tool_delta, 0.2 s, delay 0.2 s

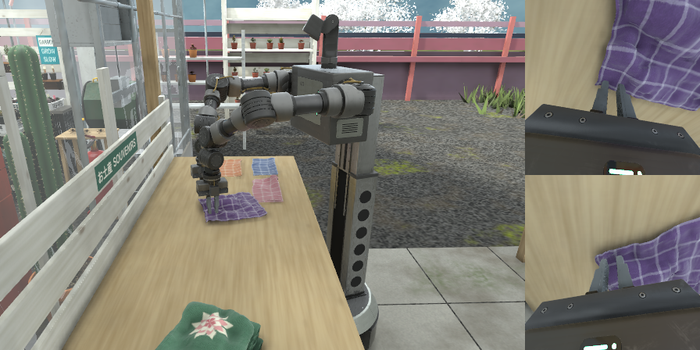R -237 639 1467, 1 100 -5, 94 1 35, 16. L -186 638 1292, -1 100 0, 94 1 35, 16. Base. Camera 1486, 0 36 93, 100 0 0

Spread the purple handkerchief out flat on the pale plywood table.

R499490528500500500500 L502489528500500500500 B500500500
